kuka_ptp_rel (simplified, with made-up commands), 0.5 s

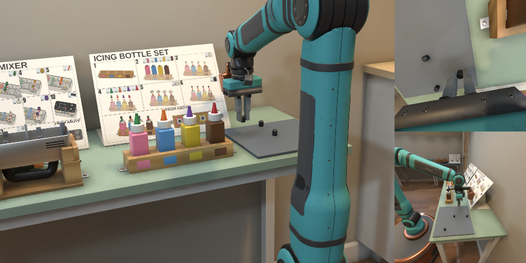R joints 30 -7 117 -1 71 -7, 496 -253 71, 0 -1 -100, 38 92 -1, 15. Camera -494 848 506, 70 -64 -31, -68 -73 -4

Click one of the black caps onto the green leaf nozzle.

PTP_REL {A1 -14.85, A2 -3.44, A3 -2.90, A4 0.03, A5 6.38, A6 14.84}
GRIP(0.1)
